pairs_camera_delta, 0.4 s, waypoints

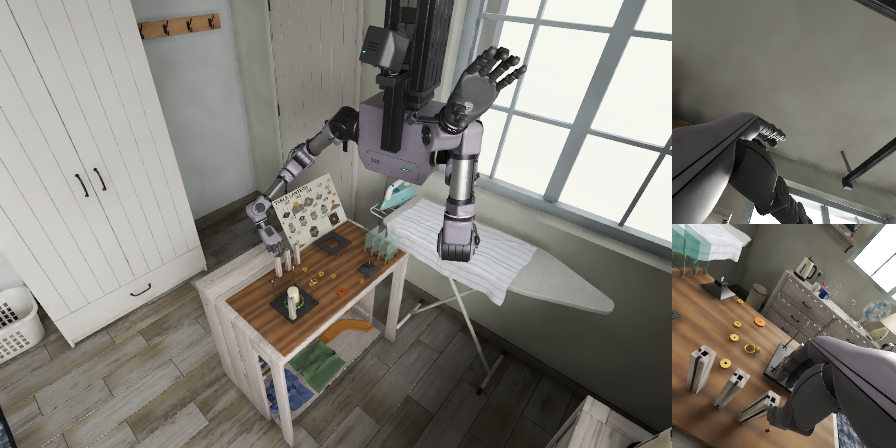R -278 127 1726, 0 80 61, 72 42 -55, 34, tips 15 22 125, 23 72 126, 5 71 125, -11 40 66, -27 38 59. L 239 -224 617, -10 38 -92, -35 85 39, 96, tips 15 12 123, 26 -105 124, 5 -106 125, -16 -106 122, -40 -102 103. Base. Camera 1322, 0 -79 -61

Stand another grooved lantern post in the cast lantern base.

R: position x=+0 y=+56 z=+41 rotation rx=+0.5 ry=+0.0 rz=+0.0 grip=+1 thumb thumb_x=+0 thumb_y=+0 thumb_z=+0 index index_x=+0 index_y=+0 index_z=+0 middle middle_x=+0 middle_y=+0 middle_z=+0 ring ring_x=+0 ring_y=+0 ring_z=+0 little little_x=+0 little_y=+0 little_z=-1 | L: position x=+0 y=+0 z=+0 | base forward=+0 left=+0 turn_left=+0.0
